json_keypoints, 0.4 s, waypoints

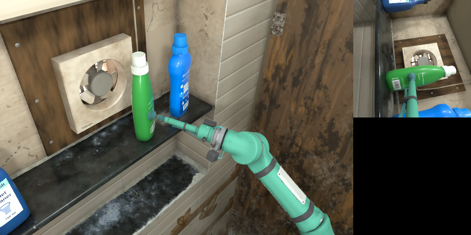R 390 517 467, 43 90 7, -4 -5 100, 40. Camera -314 456 1009, 78 -2 -62, -3 -100 1
{"arm": {"points": [338.7, 408.6, 459.3, 391.4, 518.3, 437.2, 389.0, 515.1, 497.1]}}

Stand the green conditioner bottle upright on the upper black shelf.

{"arm": {"points": [339.9, 410.9, 457.5, 392.6, 520.6, 435.3, 390.1, 517.4, 495.2]}}
